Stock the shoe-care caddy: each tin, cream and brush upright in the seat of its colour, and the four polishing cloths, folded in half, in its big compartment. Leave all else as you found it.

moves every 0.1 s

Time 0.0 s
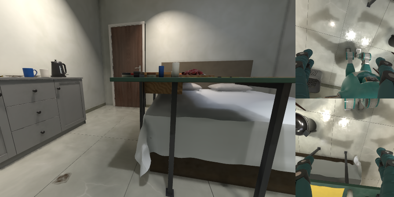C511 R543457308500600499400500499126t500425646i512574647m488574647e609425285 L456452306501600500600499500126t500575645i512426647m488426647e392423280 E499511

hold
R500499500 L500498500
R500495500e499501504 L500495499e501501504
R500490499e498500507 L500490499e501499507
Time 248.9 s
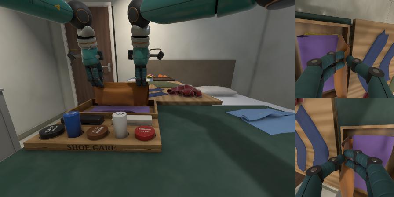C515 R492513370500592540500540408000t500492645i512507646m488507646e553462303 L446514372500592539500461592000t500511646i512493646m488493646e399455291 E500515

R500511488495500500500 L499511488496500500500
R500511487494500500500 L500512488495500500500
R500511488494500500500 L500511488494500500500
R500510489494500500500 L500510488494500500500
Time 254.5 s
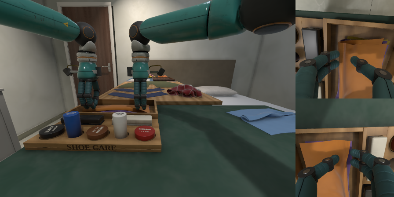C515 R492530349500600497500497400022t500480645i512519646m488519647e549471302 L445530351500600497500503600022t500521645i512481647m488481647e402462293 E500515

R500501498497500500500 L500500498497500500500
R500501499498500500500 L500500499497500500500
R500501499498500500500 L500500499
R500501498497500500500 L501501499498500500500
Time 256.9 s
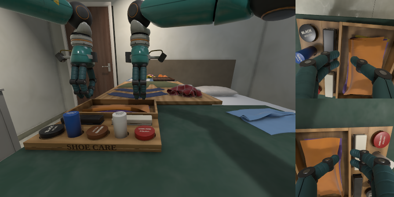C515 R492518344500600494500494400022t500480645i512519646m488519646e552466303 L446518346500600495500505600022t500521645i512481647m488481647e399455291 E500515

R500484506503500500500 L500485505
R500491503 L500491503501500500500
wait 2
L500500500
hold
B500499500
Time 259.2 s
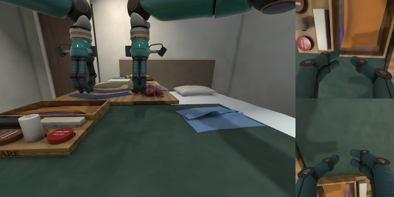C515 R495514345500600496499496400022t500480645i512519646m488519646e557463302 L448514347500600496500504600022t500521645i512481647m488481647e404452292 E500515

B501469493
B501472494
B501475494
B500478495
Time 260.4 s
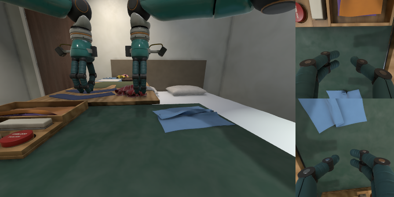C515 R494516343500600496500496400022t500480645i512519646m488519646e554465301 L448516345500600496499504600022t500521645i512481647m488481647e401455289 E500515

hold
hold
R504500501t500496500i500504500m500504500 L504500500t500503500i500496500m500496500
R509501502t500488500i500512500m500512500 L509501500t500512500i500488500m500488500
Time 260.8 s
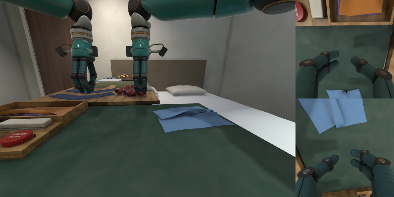C515 R495516343500600497500497400025t500478645i512521647m488520647e555465301 L449516345500600496499504600025t500522645i512480647m488480647e402455289 E500515

R513502503t500480500i500520500m500520500 L514501500t500517500i500482500m500482500
R516502503500499500500t500479500i500521500m500521500 L517501500500499500500
R521502504 L521502500
R525502505500499500500 L524502501500499500500
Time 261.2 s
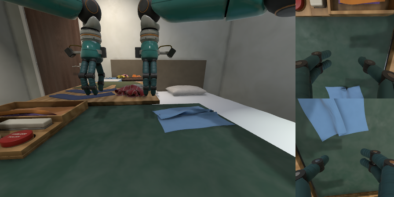C515 R503517345500600497501497400067t500457645i512542647m488541647e561466301 L457517345500600496498504600056t500537645i512464647m488464647e406455292 E500515

R528502506500499500500 L529502501501499500500i500499500
R530503506500499500500 L532502500501499500500
R532503507500499500500 L533503500500499500500
R532502507501498500500 L532503501500499500500
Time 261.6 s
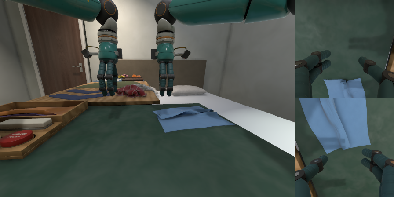C515 R516518348500600497503497400070t500455645i512543647m488543647e571467300 L470518345500600497497503600057t500538645i512463647m488463647e415456296 E500515

R532503507 L532503500500498500500
R532503507500499500500e522498495 L533503500
R532503507500499500500 L533503500501499500500
R532503507 L533503501501499500500
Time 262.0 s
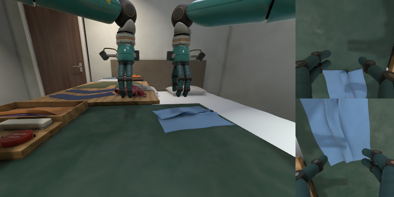C515 R530519351500600498505498400071t500455645i512543647m488543647e580467298 L484519346500600497495503600057t500538645i512463647m488463647e426457299 E500515

R532504506500499499500 L532503501
R532502507500498500500 L532503500500499500500
R532502507500498500500 L533503500500498500500
R532503507 L533503501
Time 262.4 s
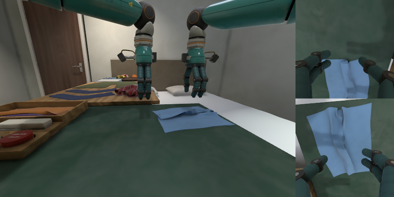C515 R542520353500600497507497400071t500455645i512543647m488543647e588468296 L496521346500600497493503600057t500538645i512463647m488463647e439459301 E500515

R532503506501499500500 L532503501501499500500
R530503506 L531503500501499500500
R527503506500499500500 L528502500
R524502506500499499500 L524502500500499500500
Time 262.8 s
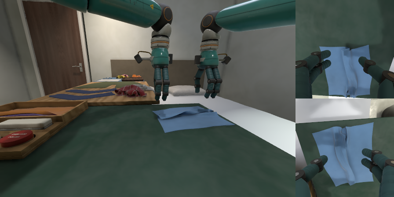C515 R555522356500600498508498400071t500455645i512543647m488543647e594468293 L510522346500600498492502600057t500538645i512463647m488463647e452460300 E500515

R520501505500499499500 L520502500
R516501503 L517502500
R512501502e505497497 L513501500501499499500
R508501502 L509501500
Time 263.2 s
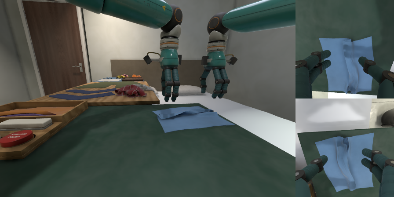C515 R563522358500600498509498400071t500455645i512543647m488543647e596468292 L518522346500600498490502599057t500538645i512463647m488463647e461461299 E500515

R504500501
R501501500500499500500
L500500500
hold
hold
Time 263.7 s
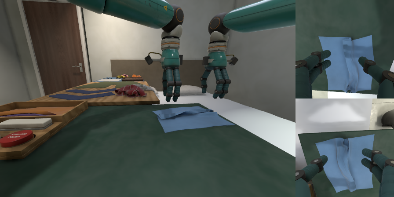C515 R563522358500600498510498401071t500455645i512543647m488543647e597468292 L518522346501600498490502599057t500538645i512463647m488463647e461461298 E500515

R500503500 L500504501
R499508501 L500508502
R499513501 L500513502
R499516501 L501515502
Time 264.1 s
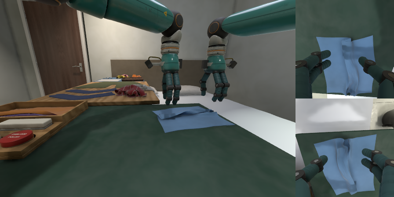C515 R563525358500600498510498401071t500455645i512543647m488543647e596469292 L518526347501600498490502599057t500538645i512463647m488463647e462463298 E500515

R498518501 L501518503
R498520502 L501520503
R498519502 L500519503
R499516501 L500516503
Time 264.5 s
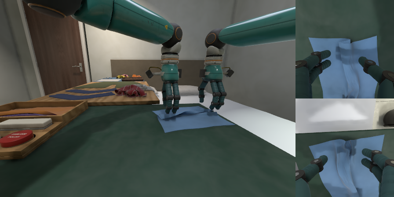C515 R562534359500600498510498401071t500455645i512543647m488543647e595473293 L518534348501600498490502599057t500538645i512463647m488463647e464468298 E500515

R499513500 L500514502
R500512500 L500512500
R500511500 L500510500
R500510500 L500510500
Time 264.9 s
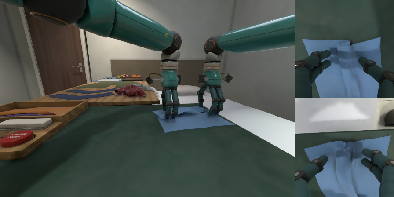C515 R562539359500600498510498401071t500455645i512543647m488543647e595476293 L518539348500600498490502599057t500538645i512463647m488463647e465471298 E500515

R500508500 L500509500
R500506501 L500506500
R500505500 L500504500
R500504500 L500504500
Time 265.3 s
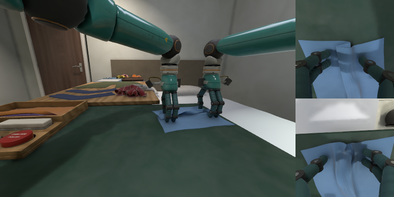C515 R562542359500600498510498401071t500455645i512543647m488543647e594478293 L518542348500600498490502599057t500538645i512463647m488463647e466472297 E500515

R500502500
hold
hold
R500501499t500491500i500509500m500509500 Lt500510500i500492500m500492500
R500501498t500480500i500520500m500520500 Lt500521500i500483500m500483500
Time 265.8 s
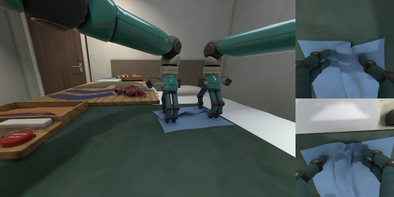C515 R562542359500600498510498401073t500454645i512544647m488544647e594478293 L518542348500600499490501599059t500538645i512462647m488462647e466473297 E500515

R501501498t500468498i500527499m500528499 L500501501t500530499i500476500m500476500
R501501498t500470496i500530497m500530497 Lt500540495i500477500m500475500
R500501498t500482496i500524495 Lt500531495i500482500m500480500
R500501498i500506499m500504499 Lt500517496i500487499m500487499
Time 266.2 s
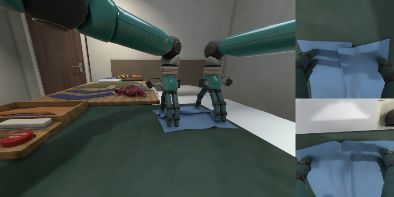C515 R562542358500600498510498401126t500422643i512578645m488577645e596478292 L518542348500600499490501599126t500577643i512436647m488433647e466473297 E500515

R500500497t500503502i500495502m500495502 Lt500502500i500492499
R500499497t500506503i500492503 Lt500494503
R500500497 Lt500493504i500498500
R501500497t500504502 Lt500494503
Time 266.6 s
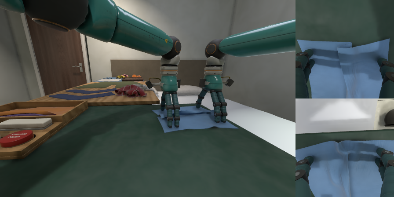C515 R562542357500600498510498401126t500425645i512573646m488573647e597478291 L518542348500600498490502599126t500578644i512428646m488428647e466473297 E500515

Rt500503501m500499500 Lt500495502
R501501498t500504502i500498501m500498501 Lt500495502
R500501497t500507503i500495502m500495502 Lt500495502
R500501497t500501500i500499500m500500499
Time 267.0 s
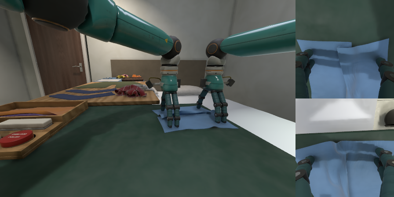C515 R562542356500600499510499401126t500427646i512571647m488570647e598478291 L518542349500600499490501600126t500575645i512427647m488428647e466473297 E500515

R500501497t500501500m500501499 Lt500495502
R501501497i500502499e503497499
R501501497i500502499
R500501497t500503500
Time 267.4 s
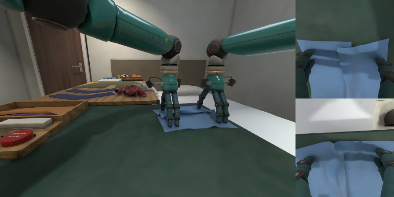C514 R563542356500600498510498401126t500425645i512571647m488571647e600477293 L519542350500600499490501599126t500574645i512427647m488428647e466472299 E500515

R500500497
Lt500496501
R500500499t500503501
Lt500496501
hold
R500501500t500501501
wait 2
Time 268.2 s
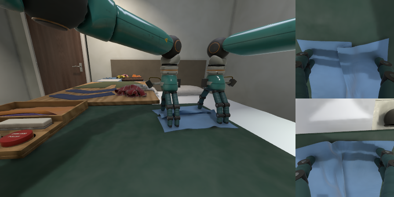C514 R563542356500600498510498401126t500428646i512572646m488571647e600477292 L519542350500600499490501599126t500573646i512427647m488428647e466472299 E500515

R500501500500500500500 Lt500498501
hold
R500500500500500500500t500500501 L500501499500500500500
hold
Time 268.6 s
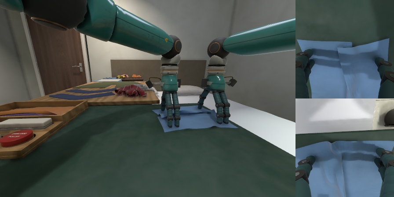C514 R563542355500600499510499401126t500428646i512572646m488571647e601476292 L519542350500600500490501599126t500573646i512427647m488428647e466472299 E500515

R500500500501500500500 L500500500500500500500t500498501
Rt500499499
L500500500500500500500
Ri500499500
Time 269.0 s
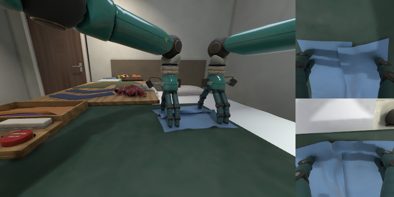C514 R563542355500600500510500401126t500428646i512572646m488571647e601476292 L519542350500600500490500599126t500573646i512427647m488428647e465472299 E500515

R500500500501500500500 L500500500501500500500
Lt500499500
hold
Lt500501499
R500500500501500500500 L500500500501500500500t500502499
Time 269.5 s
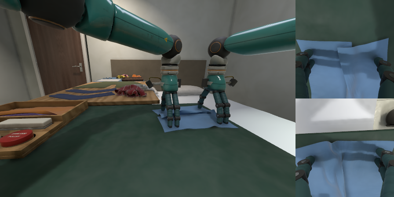C514 R563541355500600501510501401126t500427645i512572646m488571646e602476291 L519542350500600501490499599126t500571646i512427647m488428647e465472299 E500515

hold
hold
R501501500501500501500
L500500500501500501500
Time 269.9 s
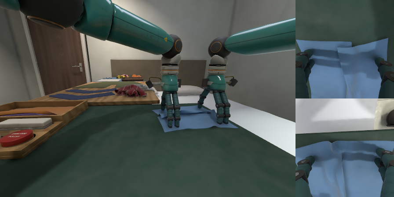C514 R563541355500600502510502401126t500427645i512572646m488571646e602476291 L519541350500600502490498599126t500573645i512427647m488428647e464471300 E500515

R500500500501500500500
hold
R500500500501500500500i500500501
L499500500501500500500
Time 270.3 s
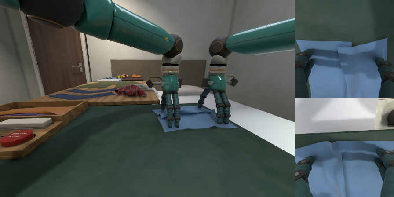C514 R563541355500600502510502401126t500427645i512572646m488571646e603476291 L519541350500600503490497599126t500573645i512427647m488428647e464471300 E500515

R500501500501500500500
R500501500 L500500500501500500500
R500501500501500500500
L500500500501500500500
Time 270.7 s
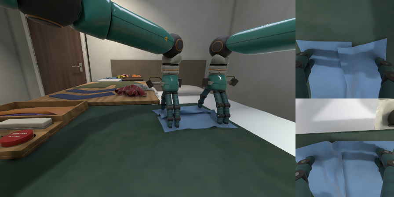C514 R563541355500600503510503401126t500427645i512572647m488572646e603476291 L519541350500600504490496599126t500573645i512427647m488427646e463471300 E500515

R500501500502500500500 Li500501500
L500501500501500500500
hold
Ri500499499
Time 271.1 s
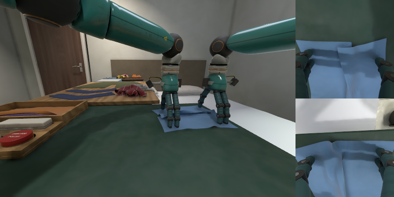C514 R563541355500600505510505401126t500427645i512572647m488572646e604476290 L519541350500600505489495599126t500573645i512427646m488427646e463471300 E500515

hold
hold
R500501497 L500501497
R500501494i500499501 L501501493m500500501
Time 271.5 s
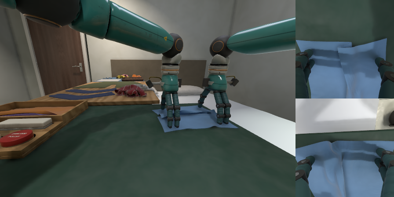C514 R563541355500600504510504401126t500428645i512572646m488572646e604476290 L519541350500600504489496599126t500573645i512427646m488428646e462470300 E500515

R501501492 L501501490
R501501490m500502500 L501501488
R501502488 L501502486m500495498
R501502488 L501503485m500493497
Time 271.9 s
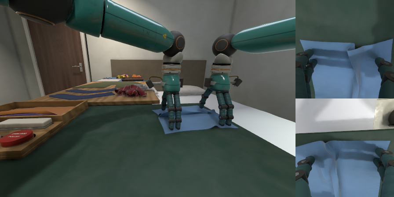C514 R563541351500600505510505401125t500427645i512571647m488568648e607476288 L519541345500600504489496599126t500573645i512428646m488432649e459469301 E500515

R501503488m500505499 L501503486
R501503488i500501500m500507498 L501502486m500492497
R501503488m500509497 L501502486m500492497
R502503488m500510497 L501501487m500493497
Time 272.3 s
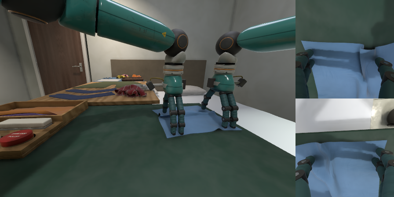C514 R563540347500600505510505401125t500427645i512572647m488567648e610475286 L520541340500600504489496599126t500573645i512428647m488426646e455469302 E500515

R502503488m500510496 L501500488i500499500
R501502489m500507497 L501501488m500501500
R501502489 L500501488m500504501
R501501490m500499500 L500500489i500499500m500504502
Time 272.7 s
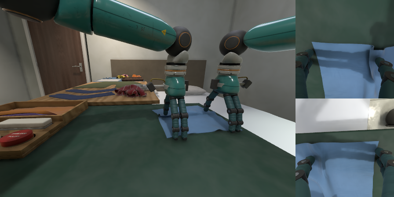C514 R564541343500600505510505401126t500427645i512570647m488576645e613475283 L520541335500600505490495599126t500574645i512428647m488424645e453468302 E500515

R501501492m500496501 L501500491
R500501495i500501499m500495502 L501500494e500495500
R500501497 L501500497
Ri500502499 L500500499m500501500
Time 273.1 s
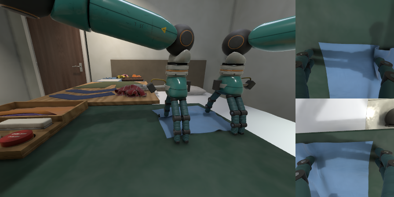C514 R564541340500600505510505401126t500427645i512570647m488572646e614475282 L520541332500600505490495599126t500574645i512427647m488427647e453466302 E500515

hold
Ri500503499
R500500500 L500499500
R500497497 L500497499
R501494495499500500500 L501494498499500500500
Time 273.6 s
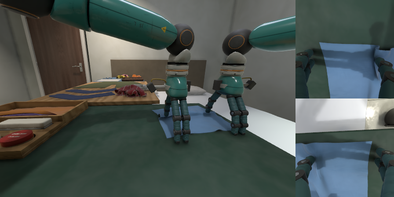C514 R564541339500600505510505401126t500427645i512572646m488572647e615475282 L520541331500600505490495599126t500574645i512427647m488428647e452466302 E500515

R502491493498500500500i500500501 L502491497498500500500
R502490492497500500500i500499501 L502491496497500500500
R502492493497500500500 L501492497497500500500
R501494495 L500494498498500500500
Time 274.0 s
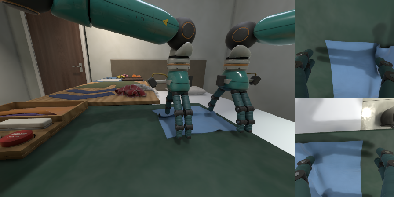C514 R565537336500600501510501400126t500427645i512572647m488571647e616473281 L521538330500600501490499599126t500574645i512427647m488428647e453465302 E500515

hold
hold
hold
Lt500498500i500504500m500506501
Lt500483505i500518505m500520505
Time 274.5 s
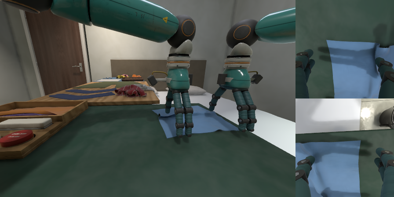C514 R565536336500600501510501400126t500427645i512572647m488571647e616473281 L521536330500600500490500599126t500573645i512427647m488428647e453464302 E500515

Lt500475507i500520505m500520505
Lt500475506i500520504m500520504
Lt500483502i500520502m500520501
Lt500490501i500519501m500518501
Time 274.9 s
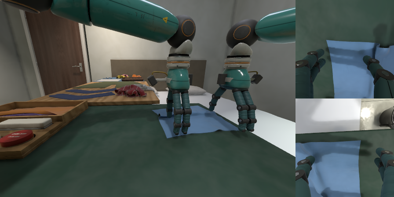C514 R565536336500600501510501400126t500427645i512572647m488571647e616473281 L521536330500600500490500599083t500549652i512448652m488450652e453464302 E500515

Lt500493499i500516499m500515499
Lt500493499i500512499m500511499
Lt500492498i500508498m500508498
Lt500490497i500507497m500507497
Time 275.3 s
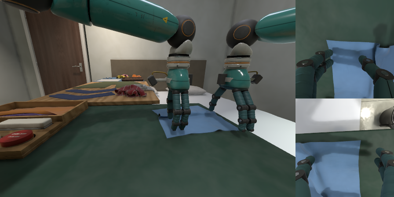C514 R565536336500600501510501400126t500427645i512572647m488571647e616473281 L521536330500600500490500599052t500538651i512468651m488469651e453464302 E500515

Lt500490497i500506498m500506498
Lt500490496i500506497m500505497
Rt500503500i500497500m500496500 Lt500492497i500505498m500504498
Rt500509503i500489503m500488503
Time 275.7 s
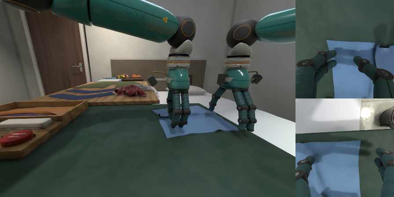C514 R565536336500600501510501400126t500428645i512571647m488571647e616473281 L521536330500600500490500599033t500526647i512475648m488476647e453464302 E500515

Rt500525507i500480505m500480505 Lt500498499
Rt500525506i500480504m500480504
Rt500520504i500480503m500480503
Rt500511501i500480501m500480501
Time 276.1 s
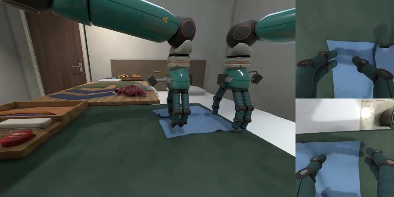C514 R565536336500600501510501400079t500453652i512550651m488549651e616473281 L521536330500600500490500599030t500524646i512477647m488477647e453464302 E500515

Rt500507500i500483500m500483500
Rt500506499i500487499m500487499
Rt500507498i500491498m500491498
Rt500508498i500493498m500493498
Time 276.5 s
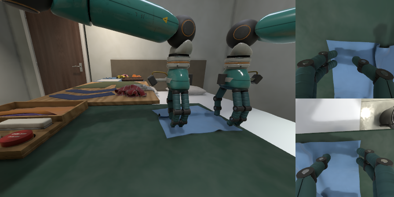C514 R565536336500600501510501400053t500461651i512532651m488531651e616473281 L521536330500600500490500599030t500524646i512477647m488477647e453464302 E500515

Rt500509497i500494498m500494498
Rt500509496i500494497m500495497
Rt500509496i500495497m500495497
Rt500506497i500496498
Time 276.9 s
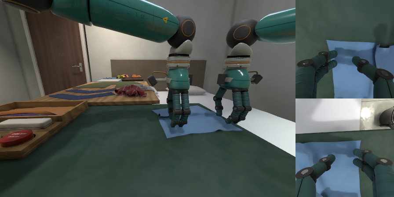C514 R565536336500600501510501400035t500472647i512525648m488524648e616473281 L521536330500600500490500599030t500524646i512477647m488477647e453464302 E500515

R500504500499500500500 L500504500499500500500
R500507500 L500507500
R500510500499500500500 L501510500499500500500
R500509500499500500500 L501509500499500500500
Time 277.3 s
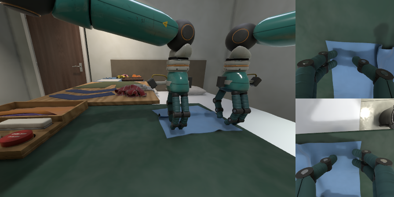C514 R565539336500600499510499400030t500475646i512523647m488523647e616474281 L521539330500600499489501599030t500524646i512477647m488477647e453466302 E500515

R500508500 L500507500
R500505500e498499502 L500505500
R500504500 L500505500
R500503500500500500500 L500505500
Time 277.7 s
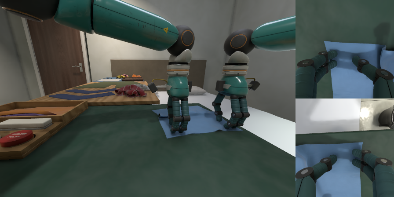C515 R565542334500600499510499400030t500476646i512523647m488523647e615475279 L521542328500600498490502599030t500524646i512477647m488477647e453468300 E500515

R500503500
hold
hold
R500503497 L499503497
R501503494 L499503494
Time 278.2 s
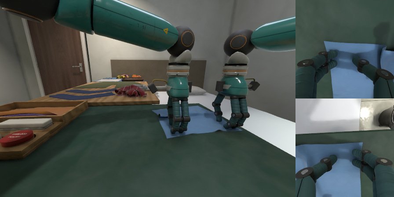C515 R565542333500600499510499400030t500475646i512523647m488522646e615475279 L521542328500600499490501599030t500525646i512477647m488477647e453468300 E500515

R501503490 L500503490
R501503487 L500503488
R501503485 L500503486
R501503484 L500503485
